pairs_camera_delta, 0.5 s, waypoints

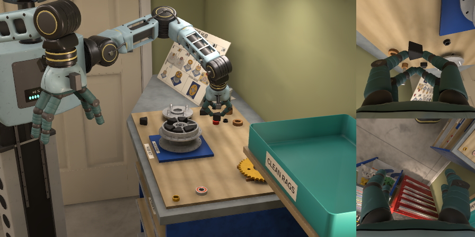R -227 14 970, 0 91 41, 72 -28 64, 112, tips 19 -66 131, 19 66 131, -19 66 131, -19 -66 131. L 142 -33 1720, 3 61 79, -100 0 4, 24, tips 18 19 130, 19 -21 130, -19 -6 127, -19 7 127. Base. Camera 785, 0 -91 -41

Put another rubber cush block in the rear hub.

R: position x=+0 y=+1 z=-1 rotation rx=+0.2 ry=+0.0 rz=+0.0 | L: position x=-84 y=-13 z=-115 rotation rx=+0.3 ry=+5.1 rz=+3.3 grip=-15 thumb thumb_x=+0 thumb_y=-10 thumb_z=-3 index index_x=+0 index_y=+16 index_z=-5 middle middle_x=+0 middle_y=+1 middle_z=-2 ring ring_x=+0 ring_y=-2 ring_z=-1 | base forward=+0 left=+0 turn_left=+0.0
